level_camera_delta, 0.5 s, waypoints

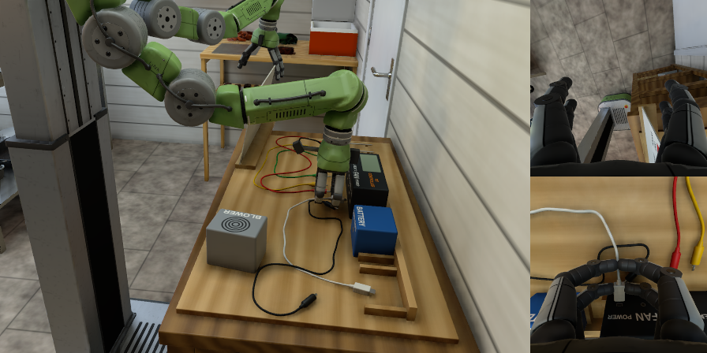R 152 495 890, -7 100 0, 11 1 99, 0, tips 18 -7 131, 18 6 132, -18 14 130, -18 -13 130. L -3 367 1619, -12 98 15, 91 17 -37, 126, tips 18 74 147, 18 -74 147, -18 -74 147, -18 74 147. Base. Camera 535, 1 44 90, 100 -3 0

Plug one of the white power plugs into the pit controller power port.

R513499499500500501501t500515489i500477482m500479487r500519487 L500500500 B500500500
